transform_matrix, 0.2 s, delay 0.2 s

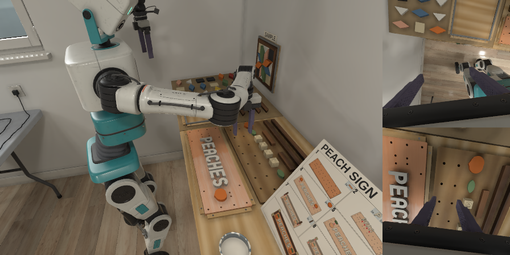R 519 -227 61, -3 -5 -100, 96 -29 -1, 56. L 290 340 321, 0 0 -100, 0 -100 0, 128. Base. Camera 26 -865 635, 30 77 -56, 91 -42 -8
right matrix: 0.288 0.957 -0.026 0.519 0.956 -0.289 -0.054 -0.227 -0.059 -0.010 -0.998 0.061; gripper: 0.056
left matrix: 1.000 0.000 0.000 0.290 0.000 -1.000 0.001 0.340 0.000 -0.001 -1.000 0.321; gripper: 0.128
base: 0.000 0.000 0.000

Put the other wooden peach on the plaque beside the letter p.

right matrix: 0.285 0.959 -0.001 0.596 0.959 -0.285 -0.014 -0.162 -0.014 0.003 -1.000 0.059
left matrix: 1.000 0.000 0.000 0.290 0.000 -1.000 0.000 0.340 0.000 0.000 -1.000 0.321
